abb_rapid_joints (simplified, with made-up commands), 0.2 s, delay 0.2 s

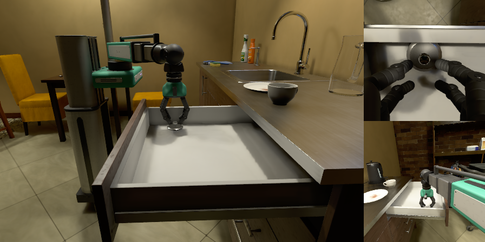R joints 58 71 71 0 -90 -60, 378 -528 50, 0 0 -100, 100 4 0, 32, tips 18 -24 147, 18 24 147, -18 24 147, -18 -24 147. Torso joints 733. Camera 382 -1330 332, 3 94 -35, 100 -3 -1
MoveAbsJ [58.0,70.5,70.5,-0.1,-89.9,-60.1], v10, fine, tool0;
g_MoveTo 31.6;
Set_thumb [18.4,-23.7,146.7];
Set_index [18.4,23.9,146.8];
Set_middle [-18.4,23.9,146.8];
Set_ring [-18.4,-23.9,146.8];
Set_torso [733.5];

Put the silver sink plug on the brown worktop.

g_MoveTo 31.2;
Set_thumb [18.4,-23.8,146.7];
Set_index [18.4,23.6,146.9];
Set_middle [-18.4,23.6,146.9];
Set_ring [-18.4,-23.6,146.9];
Set_torso [707.9];
